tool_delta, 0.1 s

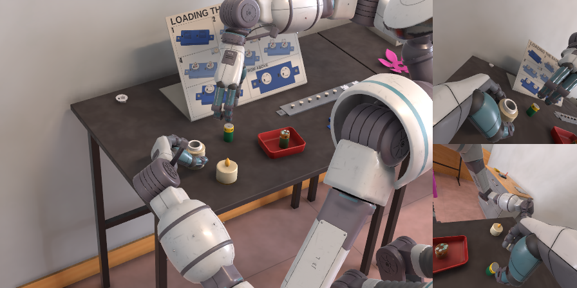R 78 1100 1584, 1 100 0, -33 0 -94, 53, tips 21 22 153, 30 95 154, 5 95 154. L -15 1179 1480, 67 49 56, 64 -1 -77, 47, tips 22 -25 153, 30 -92 155, 6 -93 155. Camera 1214, 2 61 79, 100 -4 0

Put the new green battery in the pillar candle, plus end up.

R482504500500499500499t500500500i500500500m500500500 L500500500500500500485t503471493i499517496m500508498
